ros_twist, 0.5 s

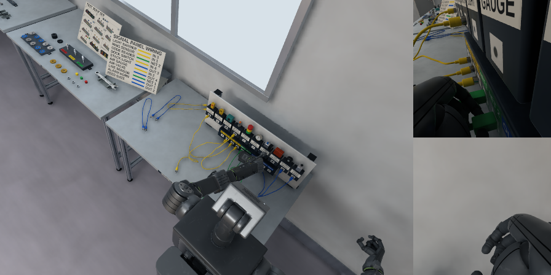R 504 -402 389, 56 79 -26, 82 -58 0, 14, tips 14 21 90, 15 58 92, 5 36 63, -8 34 55, -18 33 50. L 689 236 51, 55 6 -83, 10 -100 0, 3, tips 11 -29 90, 15 -50 94, 5 -38 52, -8 -36 47, -18 -35 43. Base. Camera -248 -58 1390, 51 33 -79, 67 -73 13

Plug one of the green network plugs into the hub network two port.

right_twist: {linear: {x: 0.001, y: 0.000, z: 0.000}, angular: {x: 0.00, y: 0.00, z: 0.00}}
right_gripper: {position: 0.014}
right_thumb: {thumb_x: 0.000, thumb_y: 0.000, thumb_z: 0.000}
right_index: {index_x: 0.000, index_y: 0.000, index_z: 0.000}
right_middle: {middle_x: 0.000, middle_y: 0.000, middle_z: 0.000}
right_ring: {ring_x: 0.000, ring_y: 0.000, ring_z: 0.000}
right_little: {little_x: 0.000, little_y: 0.000, little_z: 0.000}
left_twist: {linear: {x: -0.005, y: 0.001, z: 0.001}, angular: {x: 0.00, y: 0.00, z: 0.01}}
left_gripper: {position: 0.000}
left_thumb: {thumb_x: -0.005, thumb_y: 0.044, thumb_z: 0.025}
left_index: {index_x: -0.008, index_y: -0.049, index_z: 0.029}
left_middle: {middle_x: 0.000, middle_y: 0.002, middle_z: 0.014}
left_ring: {ring_x: 0.000, ring_y: 0.003, ring_z: 0.012}
left_little: {little_x: -0.001, little_y: 0.002, little_z: 0.008}
cmd_vel: {linear: {x: 0.000, y: 0.000}, angular: {z: 0.000}}
